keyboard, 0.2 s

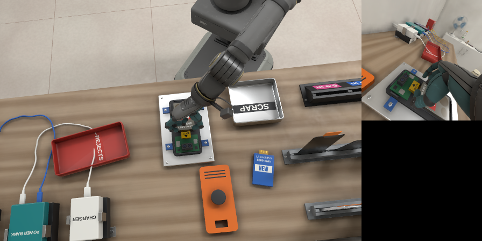R -23 740 247, 4 94 -34, -100 0 -10, 22, tips 13 15 90, 14 64 91, 5 36 63. Camera 1588, -5 94 35, 100 5 0

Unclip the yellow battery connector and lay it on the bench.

> f12 s5
